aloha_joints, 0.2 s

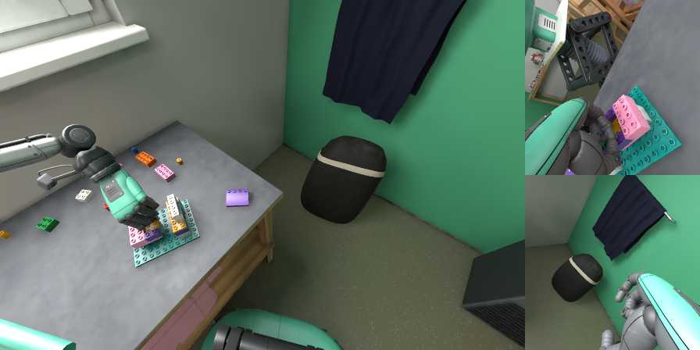R joints 62 113 -17 138 103 -71 40, 380 -298 355, 1 0 -100, 100 0 1, 28, tips 16 17 107, 16 76 108, 7 43 74, -10 40 66, -22 40 59. L joints 89 91 -100 106 122 -81 -140, 339 363 51, 19 -19 -96, 76 65 2, 0, tips 17 -40 107, 19 -52 108, 7 -44 74, -10 -40 66, -22 -39 60. Torso joints 173. Base. Head 12 40. Camera 175 18 508, 59 16 -79, 20 -98 -5
[1.552, 1.594, -1.738, 1.856, 2.122, -1.405, -2.440, 0.00, 0.017, -0.040, 0.107, 0.019, -0.052, 0.108, 0.007, -0.044, 0.074, -0.010, -0.040, 0.066, -0.022, -0.039, 0.060, 1.085, 1.977, -0.295, 2.416, 1.797, -1.238, 0.706, 0.29, 0.016, 0.017, 0.107, 0.016, 0.076, 0.108, 0.007, 0.043, 0.074, -0.010, 0.040, 0.066, -0.022, 0.040, 0.059, 0.173, 0.000, 0.000, 0.000, 0.210, 0.697]

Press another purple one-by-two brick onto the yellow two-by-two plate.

[1.541, 1.586, -1.745, 1.845, 2.121, -1.393, -2.451, 0.01, 0.018, -0.043, 0.105, 0.020, -0.047, 0.106, 0.007, -0.044, 0.071, -0.010, -0.040, 0.063, -0.021, -0.040, 0.058, 1.078, 1.973, -0.288, 2.415, 1.795, -1.241, 0.709, 0.29, 0.015, 0.017, 0.107, 0.016, 0.076, 0.108, 0.007, 0.043, 0.074, -0.010, 0.040, 0.066, -0.022, 0.040, 0.059, 0.173, 0.000, 0.000, 0.000, 0.210, 0.697]
